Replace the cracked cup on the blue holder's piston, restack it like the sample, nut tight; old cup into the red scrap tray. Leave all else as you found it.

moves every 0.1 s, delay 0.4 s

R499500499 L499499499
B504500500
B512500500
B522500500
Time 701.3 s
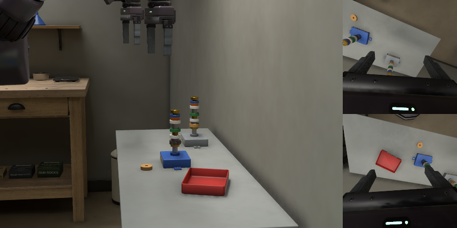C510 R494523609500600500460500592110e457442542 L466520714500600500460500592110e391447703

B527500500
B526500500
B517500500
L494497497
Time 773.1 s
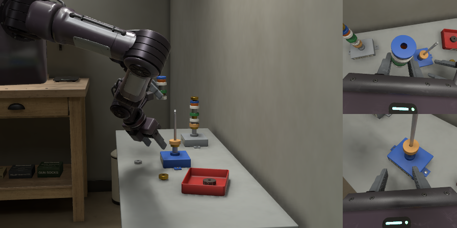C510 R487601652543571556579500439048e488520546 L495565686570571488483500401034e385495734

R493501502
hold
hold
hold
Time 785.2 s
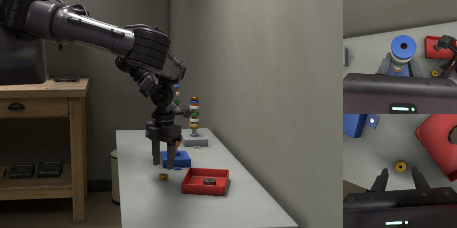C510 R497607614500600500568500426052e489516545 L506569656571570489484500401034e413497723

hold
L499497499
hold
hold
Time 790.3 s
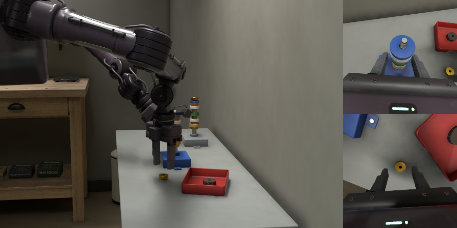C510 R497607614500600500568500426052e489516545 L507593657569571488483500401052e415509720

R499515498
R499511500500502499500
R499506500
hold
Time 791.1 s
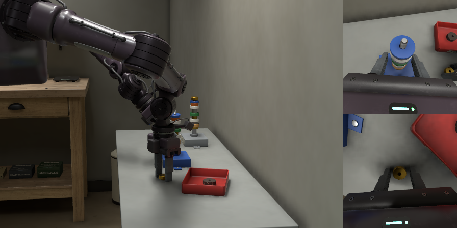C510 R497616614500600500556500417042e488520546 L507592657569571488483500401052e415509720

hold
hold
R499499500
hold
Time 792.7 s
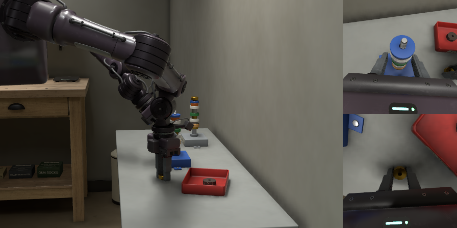C510 R497616614500600500556500417028e488520546 L507592657569571488483500401052e415509720

R499471502500482500500e507475503 L466497505
R500464504500475500500e508467505 L460494507500500499500
R500460505500470500500e508458509 L458490507
R500458506500467500500e506456510 L460486506
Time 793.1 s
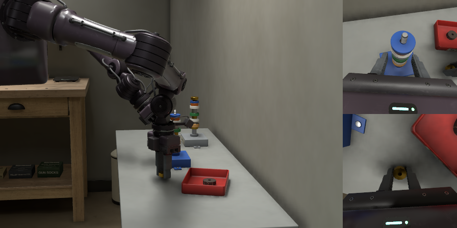C510 R497612614500600500559500419028e489516545 L503592657570571488483500401052e412508723

R500458505500467500500e502454508 L462484506
R500459505500467500500e499453510 L463484506
R500459505500467500500e497460507 L463485506
R501458505500467500500e494462507 L464485505
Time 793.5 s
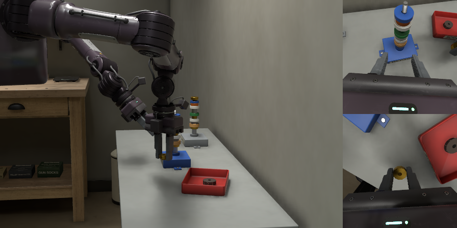C510 R497597616500600500586500449028e492499547 L486589660570570488484500401052e399505730

R501460506500467501500e492463509 L468485504
R502466512499467500500e494474514 L476490503
R504472520500467500500e496483521 L485494502
R506483529500467500500e496487531 L493497501
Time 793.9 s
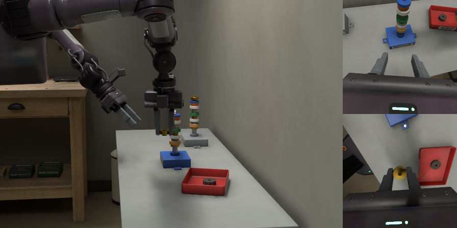C510 R498578619500600501600500497028e490480550 L470582663570570488484500401052e382501734

R508493535500468500500
R508498540500469500500
R507499541500470500500
R507500540501471500500
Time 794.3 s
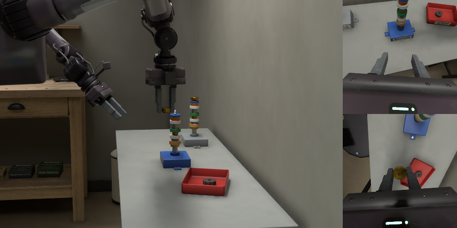C510 R499565626500600500589500546028e487471558 L461578664570570488484500401052e372501735

R507500537501472500500
R505501529501478499500
R504501521501484499500
R503504512501489500500
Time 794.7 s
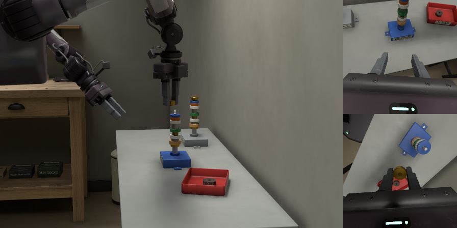C510 R503564644499600499558501581028e484470577 L461578665570571488483500401052e372501735

R502508506500494500500
R500510503500497500500
R499510500
R499506498
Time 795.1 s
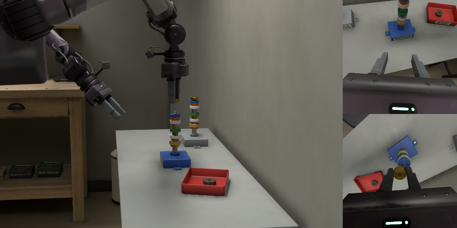C510 R505565656500600500531500595028e480471588 L461578665570570488483500401052e372501735

R499501498
hold
hold
hold
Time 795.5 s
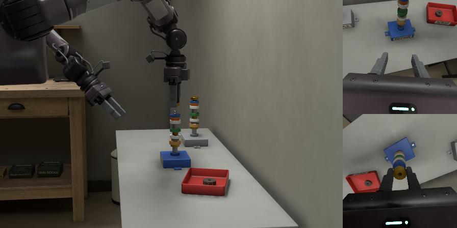C510 R505569658499600500527500596028e480473591 L461578665570570488483500401052e372501735

hold
R500499497 L500500498
hold
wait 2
R499502498
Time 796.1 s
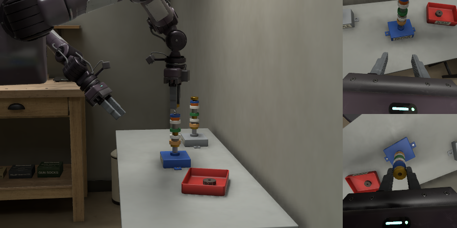C510 R505569658499600500527500596028e480473590 L461578665570570488483500401052e372501735

R498504498
R498506498
R499506498
R499506498
R499505499
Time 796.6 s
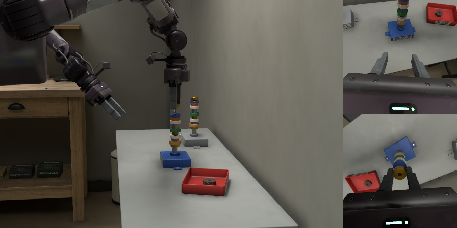C510 R506570657499600500527500596028e480474590 L461578664570570488483500401052e373501735

hold
hold
hold
R499501499500523500500
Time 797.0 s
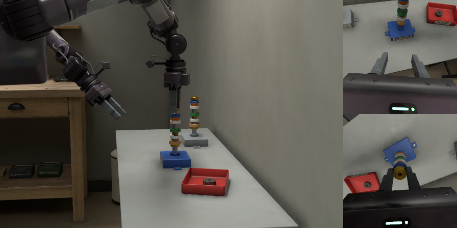C510 R506573657499600500527500596028e481475590 L461578664570570488483500401052e373501735

R499501499500546499500
R499501499500554499500
R499501499500554500500
R499501499500555500500
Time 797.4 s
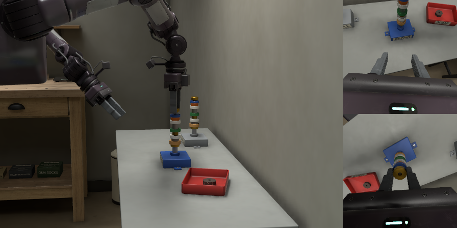C510 R506573657500600500531500595028e481476590 L461578664570570488483500401052e373501735

R499501498500555500500e501507501
R499501498500555500500e499500502
R499501499500555500500e499502503
R499501499500555500500e500504501
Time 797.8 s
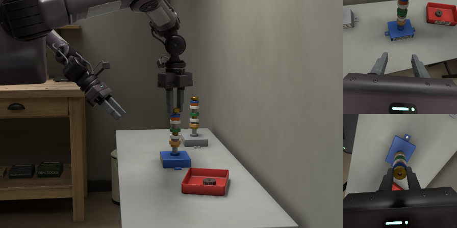C510 R506573657500600500590500544028e483482589 L461578664570570488483500401052e373501735

R499501499500555500500e499502503
R499501499500555500500e499502503
R499501499500555500500e499503503
R499501499500554500500e499501502
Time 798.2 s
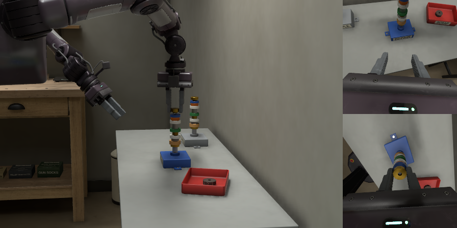C510 R506573657500600500593500464028e483482589 L461578664570570488483500401052e373501735

R499501498500554500500e499500502
R499501498500555500500e499502504
R499501498499555500500e499504503
R499501498500555500500e499502504
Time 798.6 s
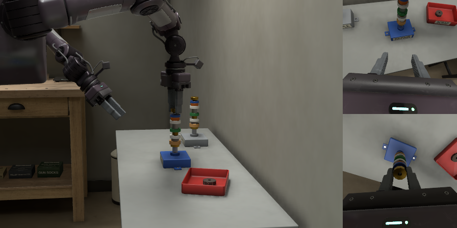C510 R506573657500600500536500407028e483482589 L461578664570570488483500401052e373501735

R499501498500554500500e499503504
R499501498499554500500e498503505
R499501499500554500500e498501505
R499501499500555500500e499502503
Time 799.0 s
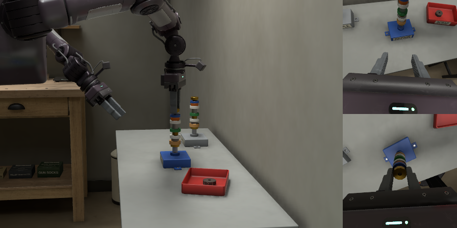C510 R506573657500600500457500410028e483482589 L461578664570570488483500401052e373501735

R499501499500555500500e499503503
R499501498500554500500e499502503
R499501498500554500500e500504502
R499501498500554500500e499502504
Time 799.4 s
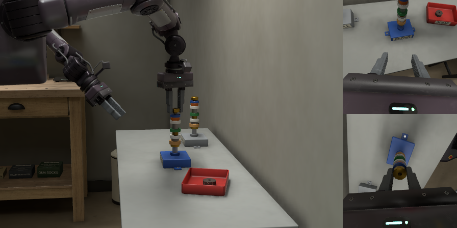C510 R506573657500600500404500470028e483482589 L461578664570570488483500401052e373501735

R499501498500555500500
R499501499500555500500
R499501499500551500500e501512502
R499501499500531500500
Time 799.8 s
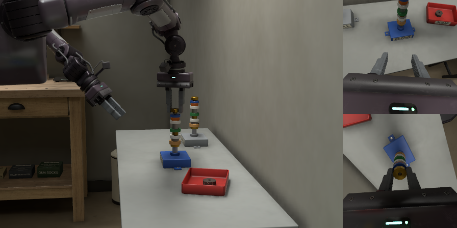C510 R506573657500600500413500550028e483482589 L461578665570570488483500401052e373501735

R499501498500511500500
hold
hold
R499500498500499500510
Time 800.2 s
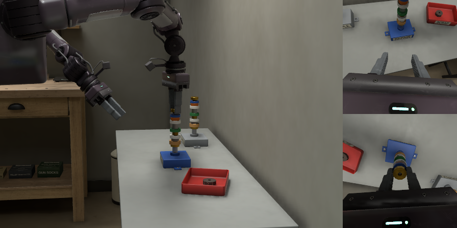C510 R506573657500600500472500596028e484486589 L461578664570571488483500401052e373501735

R499499499500499500508
hold
R499499498500496500500
R499499498500477500500e496489504
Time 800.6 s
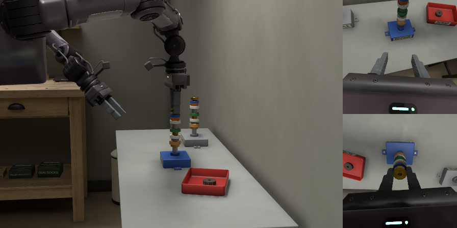C510 R506573657500600500476500597028e484486588 L461578664570570488483500401052e373501735

R499499498500457500500
R499498499500448500500e494486505
R499499498500447500500
R500499498500447500500
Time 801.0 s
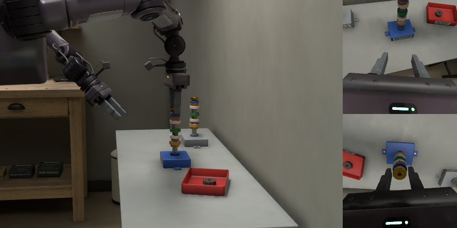C510 R506574657500600500461500592036e484484589 L461578664570570488483500401052e373501735

R499500498500446501500
R499499499500446500500
R499499498501446500500
R499499498500446500500
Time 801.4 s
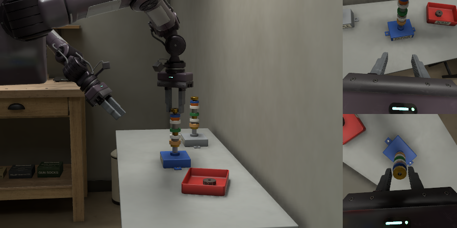C510 R505573657500600500407500537036e482478590 L461578665570570488483500401052e373501735

R500499498500447500500e495495506
R499499499500447500500e499501503
R500499499501446500500e501504501
R500500498500446500500e500503501
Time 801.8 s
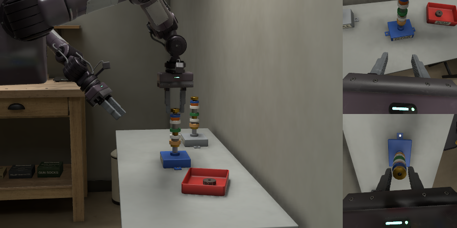C510 R505573657500600500410500457036e479473591 L461578664570570488483500401052e373501735

R499500498500446500500e499502503
R499499499500446500500e499501503
R499499498500446500500e499501502
R499499498500446500500e499501502
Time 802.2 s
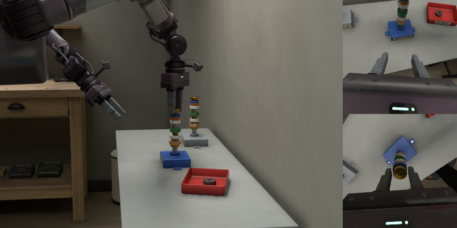C510 R506573657500600500469500405036e479473592 L461578664570571488483500401052e373501735

R499499498500447500500e500503502
R499499499500447500500e500503502
R499500499500446501500e499501502
R499499499500446501500e498500503
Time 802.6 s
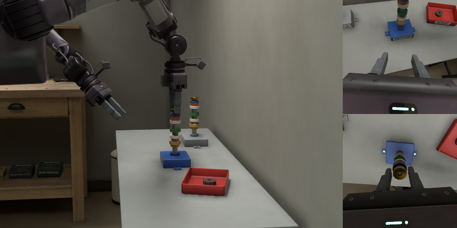C510 R505573657500600499548499412036e479473592 L461578664570570488483500401052e373501735

R500499498501446500500e499500502
R500500498501446500500e501504501
R500499498500446500500e500504502
R499499498500446500500e499501503
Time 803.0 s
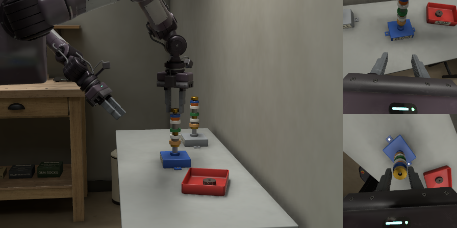C510 R505573657500600500597500474036e479472592 L461578664570570488483500401052e373501735

R499499499500446500500e498499503
R499500499500447500500
R499500498500450500464
R499499498500466500500
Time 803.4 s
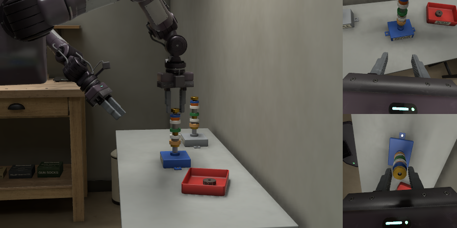C510 R506573657500600500585500553036e479472592 L461578664570570488483500401052e373501735

R499499498500484500500
R499499498500495500500
hold
hold
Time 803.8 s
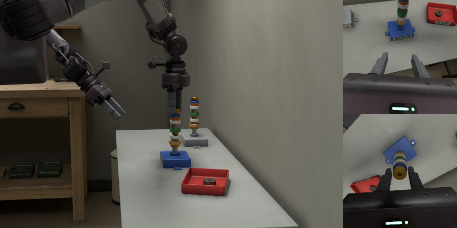C510 R505573657500600500532500595036e477469593 L461578665570570488483500401052e373501735

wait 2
R500499498500504500500
R500499498500523500500
R500499498501543500500
R500500498501552500500
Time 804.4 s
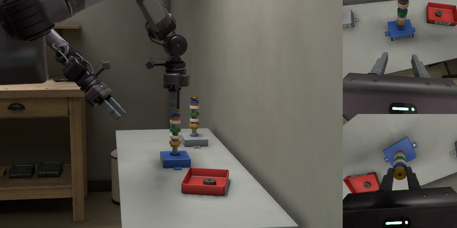C510 R505573657500600500527500596028e476468593 L461578665570570488483500401052e373501735

R500500498500554500500
R499500498500554500500
R499500498500554499500
R499500498500555500500
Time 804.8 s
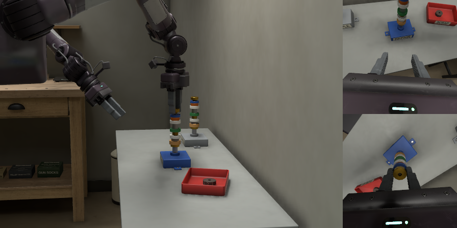C510 R505573657500600500565500576028e479472591 L461578665570570488483500401052e373501735

R499500498500554500500
R499500498500554499500
R499500498500554500500e501508501
R499500498500554500500e498501505
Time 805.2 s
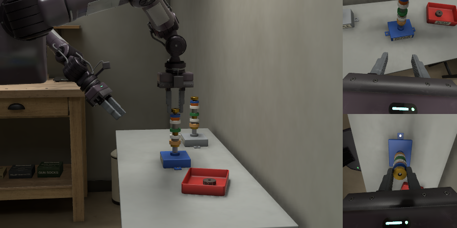C510 R506573657500600500600500504028e482479590 L461578665570570488483500401052e373501735

R499500498500554500500e498501505
R499500498500555500500e499503504
R499500498500554500500e499503504
R498500498500554500500e499503504
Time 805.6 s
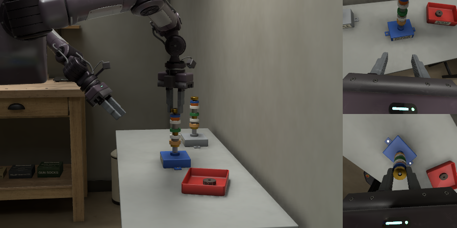C510 R506574657500600500571500429028e483482589 L461578664570570488483500401052e373501735

R498500498499555500500e498501504
R498500498500554500500e498500505
R498500499500554500500e498501505
R499500499500554500500e498503506
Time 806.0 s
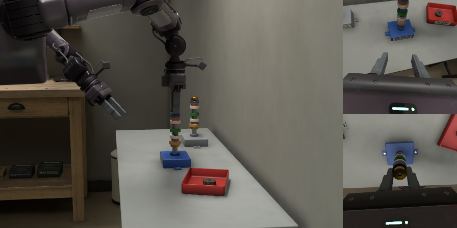C510 R506574657500600500496500400028e484482589 L461578664570570488483500401052e373501735

R499500499500554500500e498500504
R499500499500555500500
R499500499500555500500e499503503
R499500499500554500500e498500504
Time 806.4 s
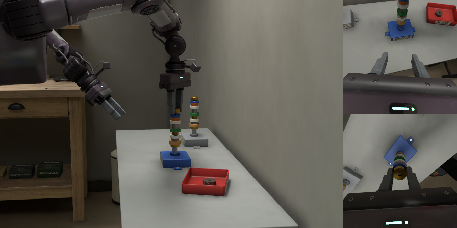C510 R506574657500600500424500435028e483482589 L461578664570570488483500401052e373501735

R499500499500554500500e499502503
R499500499500555500500e499502503
R499500499500555500500e499502502
R499500499500554500500e500504501
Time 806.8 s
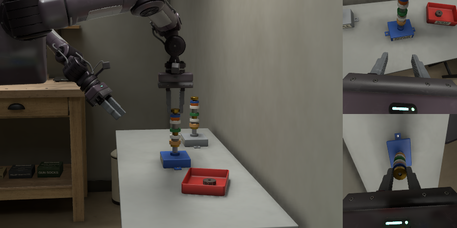C510 R506574657500600500401500511028e483482589 L461578664570570488483500401052e373501735

R499500499500550500500
R499500499500532500500
hold
hold
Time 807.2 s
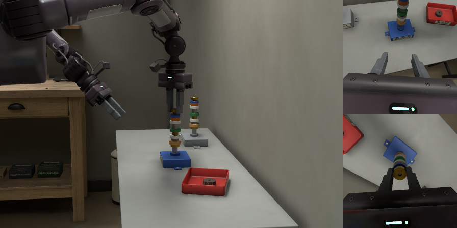C510 R505574657500600500441500581028e484483589 L461578664570570488483500401052e373501735

hold
R500499499500500500510
R500498499500500500508
hold
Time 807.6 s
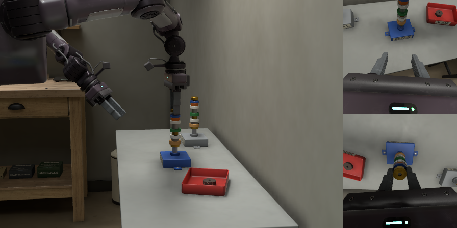C510 R505574657500600500475500597028e484485589 L461578664570570488483500401052e373501735

R500498499500496500500
R500498499500477500500
R499499498500457500500e496489503
R498499497500448500500
R499499497500446500500
R499499498500446500500e494489506
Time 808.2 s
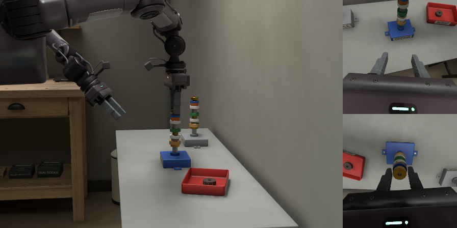C510 R506573657500600500469500595036e484484589 L461578665570570488483500401052e373501735

R499500499500447500500
R500499499500447500500e492487507
R500499498500446500500
R499499498500446500500e495494505
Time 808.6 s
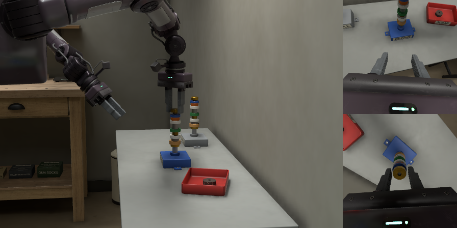C510 R506573657500600500411500546036e482478590 L461578664570570488484500401052e373501735

R499500498500446500500e498500503
R499499498500446500500e500503501
R499499498500447500500e500503502
R499500498500447500500
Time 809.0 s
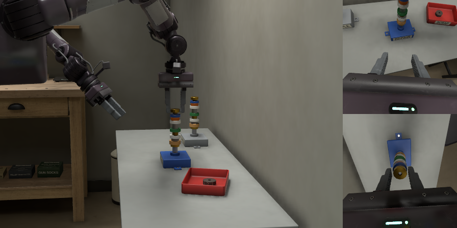C510 R506573657500600499406500467036e479473592 L461578665570570488483500401052e373501735

R499500499500446500500e499501503
R499499499500446500500e501504501
R500499498500447501500e501504500
R500499498500446501500e499502502
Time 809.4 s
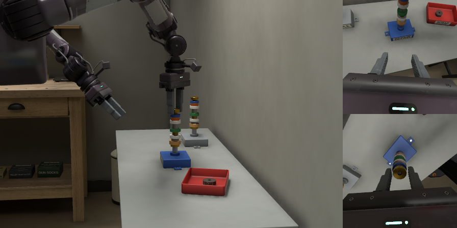C510 R505574657500600499459500409036e479472592 L461578664570570488483500401052e373501735

R500499499500446500500e500503501
R499499499501446500500
R499500498500447500500e499500502
R499499498500446500500e500503502
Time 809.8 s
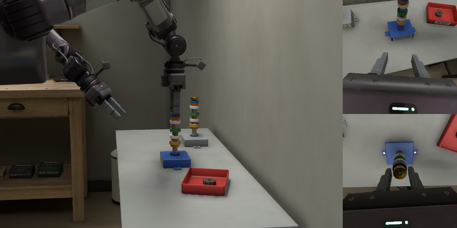C510 R506573657500600500538500408036e479473592 L461578665570571488484500401052e373501735

R499500498500446500500e500504503
R500499499500446500500e500503501
R499499499500446500500
R499499498500447501500e499501502
